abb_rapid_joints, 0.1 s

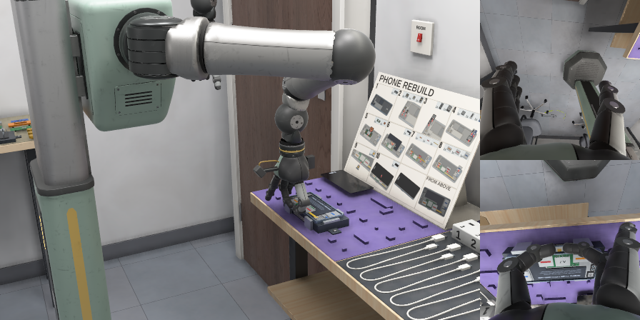R joints 88 36 -113 121 -69 -14 82, 395 -154 22, 1 1 -100, 1 100 1, 10, tips 0 -16 128, 23 93 137, 0 12 130, -23 88 140. L joints 149 67 -137 133 -83 21 -122, 379 349 255, 0 0 -100, 0 -100 0, 126, tips 0 76 145, 23 -74 147, 0 -74 147, -23 -74 147. Torso joints 706. Base. Camera -225 -1324 632, 36 87 -34, 92 -40 -4
T_ROB_R: MoveAbsJ [87.8,36.4,-113.4,120.7,-68.7,-14.4,82.3], vmax, fine, tool0;
T_ROB_R: g_MoveTo 10.0;
T_ROB_R: Set_thumb [0.0,-15.9,128.5];
T_ROB_R: Set_index [23.0,93.1,137.2];
T_ROB_R: Set_middle [0.0,11.8,130.3];
T_ROB_R: Set_ring [-23.0,88.3,140.4];
T_ROB_L: MoveAbsJ [149.0,67.0,-137.0,132.5,-83.5,20.9,-122.2], vmax, fine, tool0;
T_ROB_L: g_MoveTo 126.1;
T_ROB_L: Set_thumb [0.0,75.7,144.9];
T_ROB_L: Set_index [23.0,-74.0,146.6];
T_ROB_L: Set_middle [0.0,-74.0,146.6];
T_ROB_L: Set_ring [-23.0,-74.0,146.6];
Set_torso [706.0];
Set_base [0.0,0.0,0.0];

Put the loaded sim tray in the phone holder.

T_ROB_R: MoveAbsJ [87.8,36.4,-113.4,120.5,-68.7,-14.4,82.2], vmax, fine, tool0;
T_ROB_R: g_MoveTo 0.0;
T_ROB_R: Set_thumb [0.0,-13.3,127.3];
T_ROB_R: Set_index [23.0,93.5,137.1];
T_ROB_R: Set_middle [0.0,7.8,128.1];
T_ROB_R: Set_ring [-23.0,92.7,137.1];
Set_base [0.0,0.1,0.0];
